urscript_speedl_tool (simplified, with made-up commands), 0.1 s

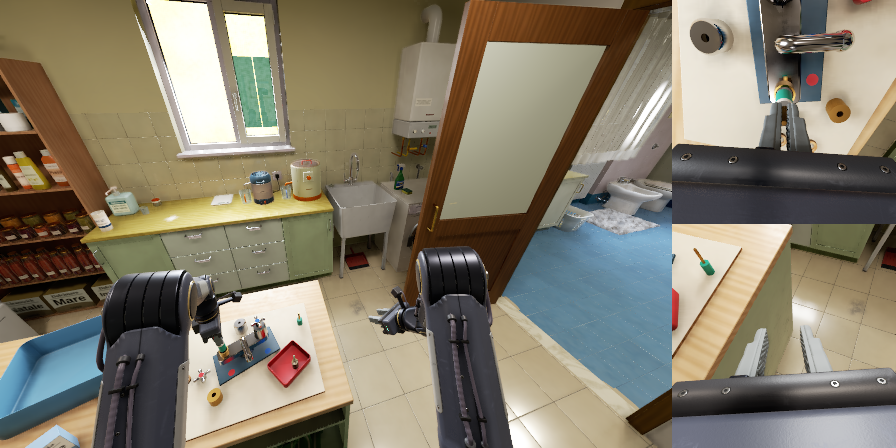R 144 682 522, -51 64 57, 75 0 67, 34. L -376 684 433, 0 100 0, 47 0 -88, 5. Base. Camera 822, 0 51 86, 100 0 0

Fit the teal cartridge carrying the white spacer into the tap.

right: speedl(in_tool([0.000, 0.000, 0.000, 0.00, 0.00, 0.00]), a=5)
right: rq_move(176)
left: speedl(in_tool([-0.001, -0.002, 0.030, 0.00, 0.00, 0.00]), a=5)
left: rq_move(255)
set_base([0.000, 0.000, 0.00])
